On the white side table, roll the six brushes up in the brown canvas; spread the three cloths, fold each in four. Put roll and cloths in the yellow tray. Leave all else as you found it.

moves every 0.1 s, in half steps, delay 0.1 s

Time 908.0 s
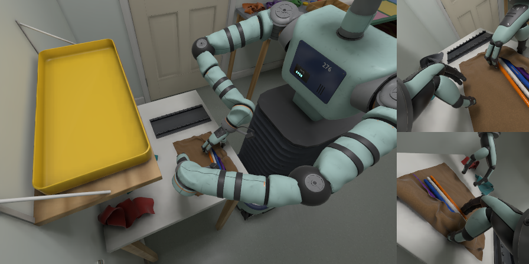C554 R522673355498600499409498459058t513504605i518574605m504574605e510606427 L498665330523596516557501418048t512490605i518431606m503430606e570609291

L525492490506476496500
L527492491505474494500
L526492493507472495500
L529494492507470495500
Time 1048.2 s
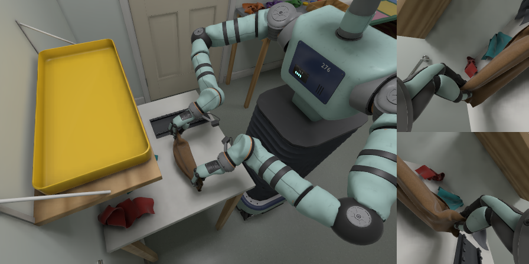C554 R482658360466593485415463462000t512529605i518540605m503540605e508608448 L503658313467593485585537538000t513473605i519460605m504460606e585607273

R502526501499500502500 L504526500501500503500e501516507
R504522502 L504522502
R507520504499500502500 L505522503499500502500
R509520504498500504500 L507520504498500504500
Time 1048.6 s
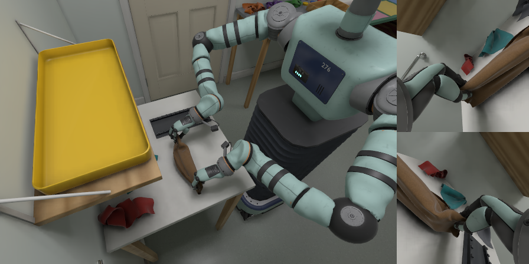C554 R483664360465593485416462462000t512529605i518540605m503540605e510611447 L504664313466593485584538538000t513473605i519460605m504460606e586610274

R509518504 L509516504
R509516504 L511516505499500502500
R509514504499500502500 L509514504499500502500
R507510504 L507510504i498509496
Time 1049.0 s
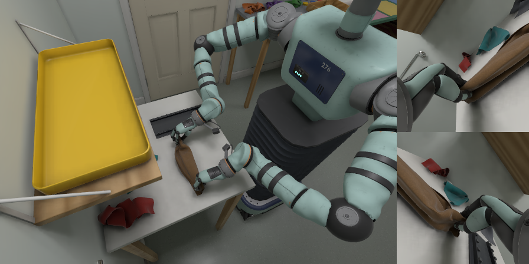C554 R484669361464592484416461462000t512529605i518540605m503540605e511615448 L505669314464592484584540538000t513473605i519460605m504460606e587614275

R508506502499500502500 L507506504499500502500
R506502501 L508502502
R504500502
L502498501
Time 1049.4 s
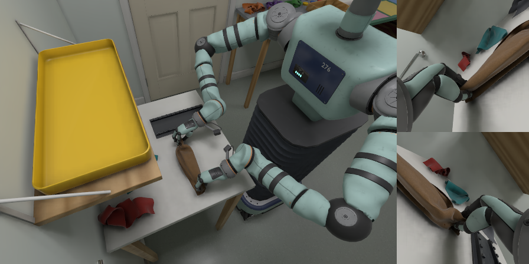C554 R485671361463591484417460462000t512529605i518540605m503540605e512617448 L507671314463591484583541538000t513473605i521461604m504460606e588616275

Lt501486496i496507497
R502498501 Lt501490497i496505498m500503498
Lt500491498i497504498
Lm500503499
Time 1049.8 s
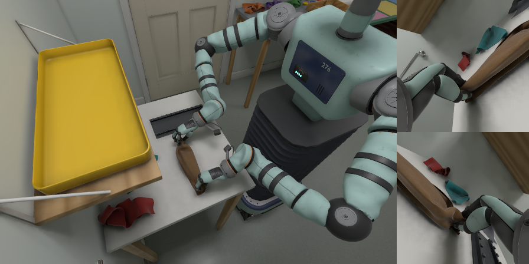C554 R485671361463591484417460463000t512529605i518540605m503540605e512617448 L506671314463591484583540538000t513473605i518460605m504460605e588616276

R502498501501500498500t501511496i499496498m500500499 L502498501501500498500t501494499i500501500m499499500
R502498501503500495500t501500499i500508501m500511501 L500498500503500495500t501501499i501489502m499489501
R500498500503500490500t500491500i500518501m500519501 L500496500504500491500t501507499i500480501m499479501e489484499
R498498499504500488500t500489500i500520501m501517500 L500494500504500488500t500509500i500480501m500483500
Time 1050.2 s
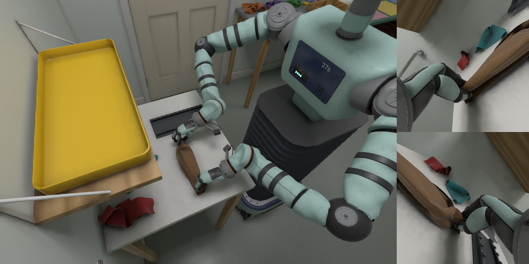C554 R485671361466593485415463462002t512529604i518542606m503545605e512617448 L506671314466593485584537538005t513474605i518457606m503454606e588616275

R497498501505500489500t500489500i500517499m500512499 L500494500504500487500t500508500i499487499m500489499
R497498501506500487500t500495500i500508499e491480491 L498494499507500486500i500493499
R500498500507500486500m500503500 L498496499507500486500t500501500
R500498500506500487500 L500496500506500487500
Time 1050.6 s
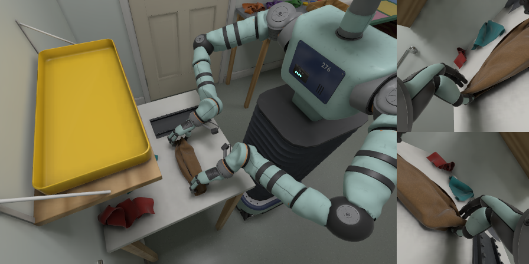C554 R485672361475596489412473461030t513518604i518561606m503560605e510614447 L506671314476596489588527540030t513482605i518441606m503440605e586612275

R500500500504500488500 L500494500504500488500i500499500
R498498499504500488500t500499500m500501500 L500494500504502488500i500499500m500499500
R500496500504500491500t500494500i500506500m500506500 L500496500504502491500t500506500i500493500m500493500
R500496500504500493500t500488500i500512500m500512500 L500496500504500493500t500512500i500488500m500488500
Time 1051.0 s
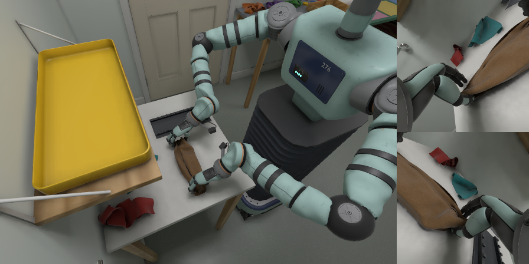C554 R485672361484598492410482460031t513518605i518561606m503561605e509611446 L506670314484598493590518540031t513482605i518439605m503439605e584609275

R500498500504500493500t500484500i500516500m500516500 L500496500504500493500t500516500i500484500m500484500
R500498500504500493500t500482500i500517500m500517500 L500498500504500493500t500518500i500483500m500483500
R500498500504500493500 L498498499504500493500
R498498499504500493500 L498496499504500493500
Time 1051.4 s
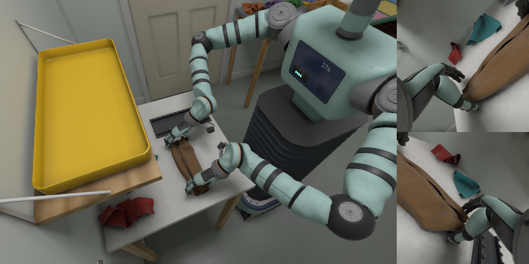C554 R484673361489599495409488460067t512500605i518580606m503579605e509610445 L506671314490599495591511540068t512501605i518420606m503421605e583608275

R498498499504500493500 L500496500504500493500
R500496500503500495500 L500496500503500495500
R500496500503500495500 L500498500503500495500
R500498500503500495500 L500498500503498495500
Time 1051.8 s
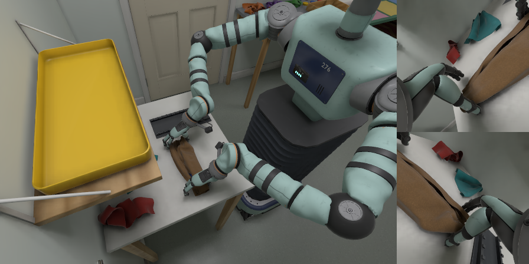C554 R484673361494600497409494459075t512495605i518583606m503583605e508608444 L505671314495600498591506540076t512505605i518417606m503417605e582606275

R500498500503500495500 L500496500500500496500
L500496500500500496500
R502496501502500496500 L500498500502500496500
L502498501502500496500
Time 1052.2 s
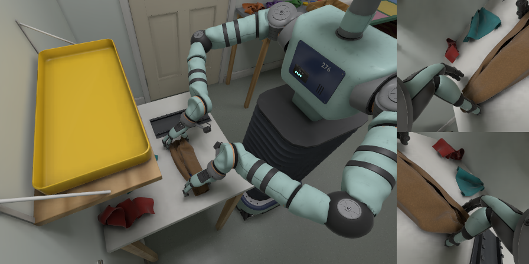C554 R484673361498600499409498459075t512495605i518583606m503583605e508608443 L505671314499600499591502541076t512505605i518417606m503417605e581606276

R500496500501500498500 L502496501
hold
R503494499498498499500 L502494501
R504490500 L504490502502502501500
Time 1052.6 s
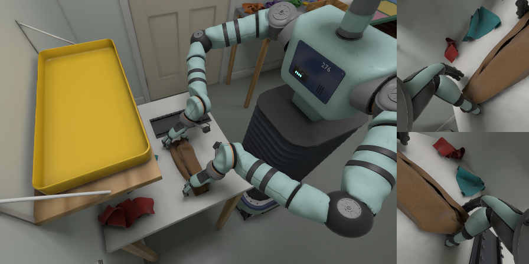C554 R484673361499600500409499459075t512495605i518583606m503583605e508607442 L505671314500600499591500541076t512505605i518417606m503417605e581605276

R506484501498496499500 L503484504504504502500
R507476499497494501500 L503480504503506504500e501486494
R508470497497494501500e494482504 L505478503501506503500
R509468496496494500500e494480504 L506474505503508504500
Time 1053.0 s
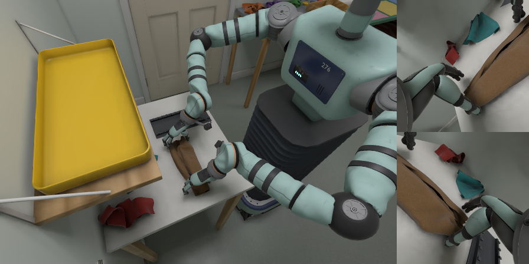C554 R485669360500600498410499456075t512495605i518583606m503583605e507606444 L505668314498600501593501538076t512505605i518417606m503417605e582603275

R509468496496492500500 L504474504503508504500
R508470497496492500500 L503474504503506504500
R505476498496494500500 L503478504503506504500
R505480498497496501500 L503484504
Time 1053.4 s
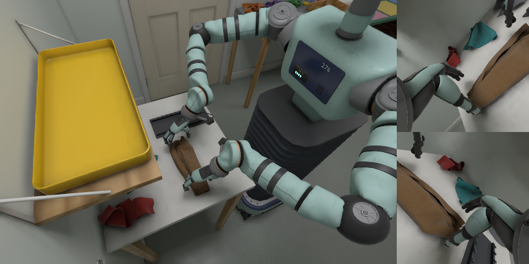C554 R486663359500600494413497451075t512495605i518583606m503583605e506602446 L506663315495600503594503533076t512505605i518417606m503417605e583601272

R504486500 L504490502500502500500
hold
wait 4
L501498503
hold
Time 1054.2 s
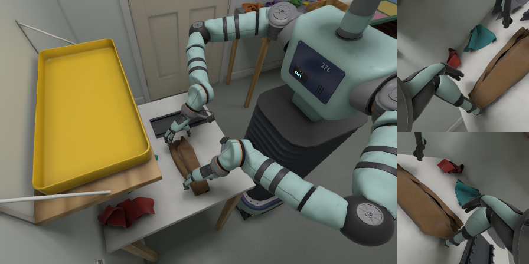C554 R487661359499600494413496450075t512495605i518583606m503583605e506601447 L506661315495600503595503531076t512505605i518417606m503417605e584600272

hold
R501498494498502495500t500501500m500498500 L499496502505498498500i500501500m501502500
R502498487497502487500t500507500i500494500m500493500 L496496504511498496500t500494500i500507500m501507500
R502498483497504483500t500511500i500489500m500488500 L493498505514496494500t500489500i500511500m500512500
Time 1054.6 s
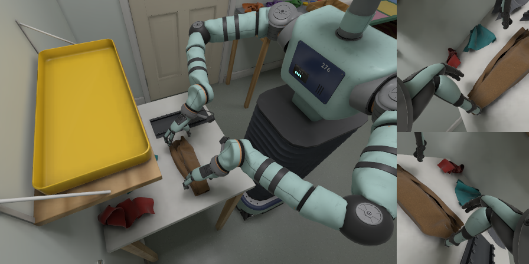C554 R487661358501600493413498451075t512495605i518583606m503583605e506601446 L506661316496600505595502532075t512505605i518417606m503417605e584600272

R500498482496506480500t500511500m500488500 L493500505516494490500i500511500m500512500
R502500479496506478500t500510499i500491499m500488500 L492500507516494490500t500492499i500510500m500512500
R500500478496506478500t500510500i500490500m500488500 L491500509519494489500t500491500i500511500m500512500
R501500476496508476500t500511500i500489500m500488500 L492502507521492490500t500490500i500511500m500512500
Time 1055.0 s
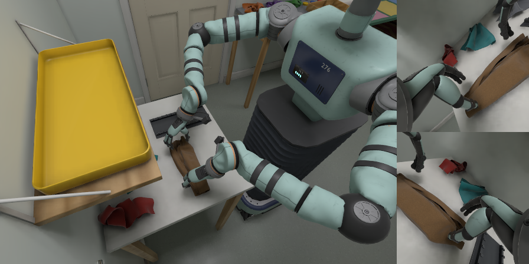C554 R487662354516598490412510454051t513507605i518572606m503569605e506601442 L504662317502599517593492535051t513494605i518430606m504431605e582599273

R501502476497508474500t500511500i500488500m500490500 L492502507521492490500t500490500i500512500m500512500
R501502476495508475500t500510500i500494500m500495500 L492502507521494490500t500490500i500506500m500505500
R500502478495508475500t500503500i500494500m500497500 L492502507521494490500t500489500i500507500m500505500
R502504479496506478500t500503500 L492504507519494489500t500498499i500504499
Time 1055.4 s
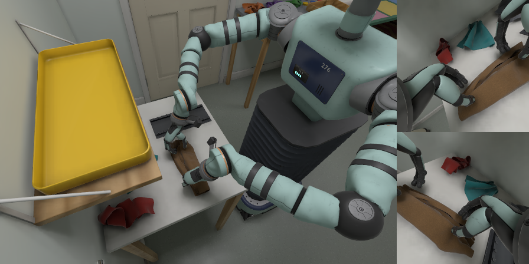C554 R487663348534593486413526459026t513519605i518559605m503557605e506602437 L502663319509594532590479538027t513483605i518443606m504444605e581600274

R501504480496506480500t500502499i500497499m500498499 L492506507518494491500t501494498i499508498m500505499
R501506485497506483500t501507498i500495498m500497499 L495506506515494492500t500497500i500501500m500501500
R503506486498504486500t500501500i500498500m500499500 L497504505512496495500t500495499i500503499m500501499
R502504492498504490500t500504499i500497500m500499500 L497504505508498497500t500501501i500498501m500499500
